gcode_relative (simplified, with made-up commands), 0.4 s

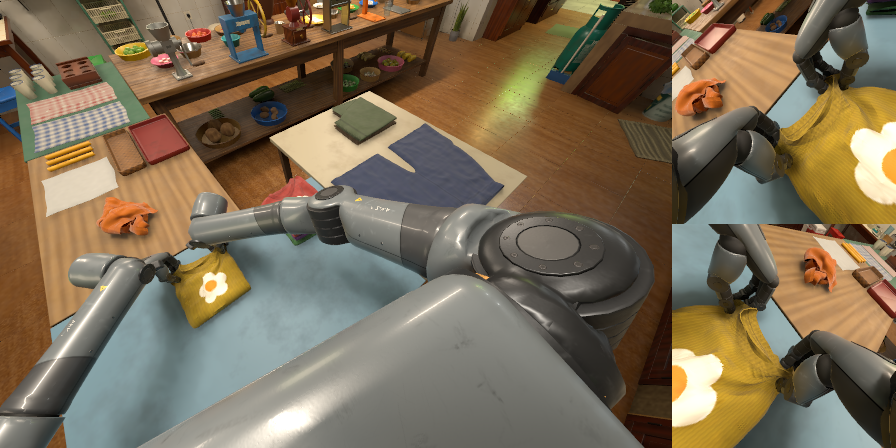R 583 151 23, -25 -9 -96, 76 59 -26, 2, tips 17 43 121, 25 60 124, 6 62 124, -13 56 121. L 549 289 22, -27 -6 -96, -96 12 26, 2, tips 18 -42 121, 25 -61 124, 6 -61 124, -13 -56 121. Base. Camera 113 -32 685, 49 -25 -83, -46 -89 0

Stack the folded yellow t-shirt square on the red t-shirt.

T1 G91 G1 X-9.5 Y-2.6 Z49.2 A0.0 B0.0 C0.0 S0.0
T1 M100 (ring) 0.1 -0.9 0.0
T2 G91 G1 X-10.7 Y-3.1 Z48.2 A-0.1 B-0.3 C0.0 S0.3
